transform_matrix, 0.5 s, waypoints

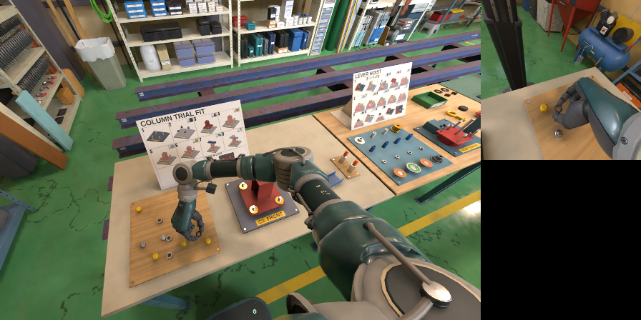R 384 33 914, -25 -22 -94, -66 75 0, 7, tips 15 31 124, 15 61 125, 7 44 64, -10 41 57, -21 41 52. Base. Head -20 49. Camera 127 -28 1557, 61 -22 -76, -34 -94 0
matrix: -0.711 -0.657 -0.250 0.384 -0.619 0.754 -0.222 0.033 0.334 -0.003 -0.943 0.914; gripper: 0.007; thumb: 0.015 0.031 0.124; index: 0.015 0.061 0.125; middle: 0.007 0.044 0.064; ring: -0.010 0.041 0.057; little: -0.021 0.041 0.052
base: 0.000 0.000 0.000
head: -0.349 0.859

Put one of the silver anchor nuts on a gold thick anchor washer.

matrix: -0.823 -0.481 -0.302 0.457 -0.451 0.877 -0.166 -0.057 0.344 0.000 -0.939 0.944; gripper: 0.000; thumb: 0.016 0.036 0.123; index: 0.016 0.056 0.124; middle: 0.007 0.044 0.066; ring: -0.010 0.042 0.059; little: -0.021 0.041 0.054
